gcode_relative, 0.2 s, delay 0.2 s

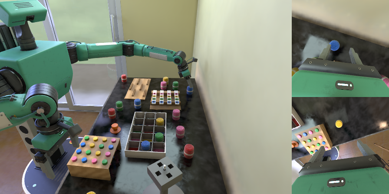R 510 -414 242, 0 0 -100, 0 -100 0, 110. L 832 469 94, 39 11 -91, 29 -96 1, 63. Base. Camera 873 -715 684, -25 82 -51, 96 28 -4

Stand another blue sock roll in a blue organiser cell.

T2 G91 G1 X0.6 Y2.1 Z0.0
